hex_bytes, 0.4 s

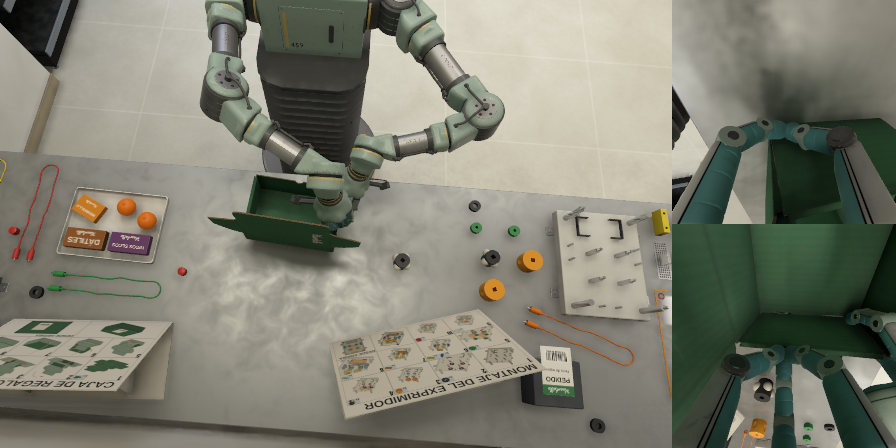R 25 1048 333, 12 98 -14, 61 4 79, 0, tips 0 -7 147, 5 4 147, -7 4 147. L 42 1128 423, -24 95 -19, 46 -6 -89, 4, tips 0 8 143, 7 -1 142, -15 -6 145. Base. Camera 1149, 2 95 30, 100 -2 0

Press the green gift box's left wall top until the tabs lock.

8468028CB800800800EF28008A978F7337887628D07807608027FC7FC800800800FFF800800800800800800800800800800800800
